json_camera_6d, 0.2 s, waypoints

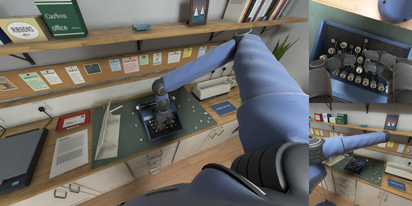R 77 165 819, 11 65 75, -83 48 -28, 19, tips 0 -22 158, 15 20 160, -15 20 159. Base. Head -20 45. Camera 783, 0 -70 -71
{"arm": {"position": [0.077, 0.165, 0.819], "rotation": [0.543, 0.595, -0.593, -0.832, 0.477, -0.283], "gripper": 0.019, "thumb": [0.000, -0.022, 0.158], "index": [0.015, 0.020, 0.160], "middle": [-0.015, 0.020, 0.159]}, "base": [0.000, 0.000, 0.000], "head": [-0.348, 0.785]}

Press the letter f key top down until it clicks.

{"arm": {"position": [0.074, 0.158, 0.804], "rotation": [0.543, 0.588, -0.600, -0.839, 0.411, -0.357], "gripper": 0.019, "thumb": [0.000, -0.022, 0.158], "index": [0.015, 0.019, 0.160], "middle": [-0.015, 0.020, 0.160]}, "base": [0.000, 0.000, -0.001], "head": [-0.347, 0.784]}
